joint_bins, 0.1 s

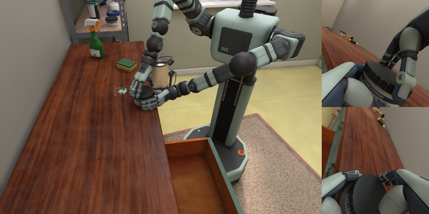R joints 146 17 14 111 16 4 -15, 552 -199 1020, 3 0 -100, 100 9 3, 81, tips 13 -19 99, 17 97 101, 4 98 100, -10 98 98. L joints 93 -13 46 82 -8 73 26, 554 -202 985, 52 -84 -14, -85 -51 -12, 78, tips 13 3 105, 18 -90 104, 4 -85 105, -10 -93 99. Torso joints 746. Camera 1081 308 1550, -60 -47 -65, -62 79 0

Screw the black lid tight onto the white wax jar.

123 135 123 115 106 103 87 255 128 128 128 128 128 128 128 128 128 128 128 128 128 128 128 128 128 128 128 198 128 128 128 128 128 128 128 128 128 128 128 128 128
